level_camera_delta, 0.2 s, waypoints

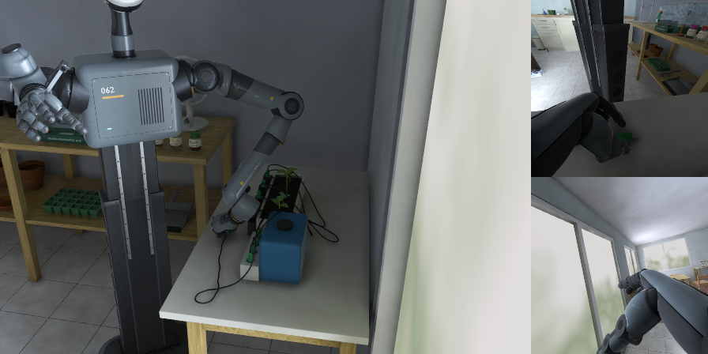R -406 361 993, 76 47 -45, -24 -44 -87, 96, tips 17 -13 122, 29 106 123, 6 107 125, -18 107 121. L -130 974 1605, 15 82 56, 99 -16 -4, 12, tips 17 -27 124, 25 -66 125, 6 -44 75, -13 -40 67. Base. Camera 997, 0 43 90, 100 -1 0

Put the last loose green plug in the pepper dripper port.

R499500499 L500510498500500500499t500500500i501500501m500500499r500500500 B500500500
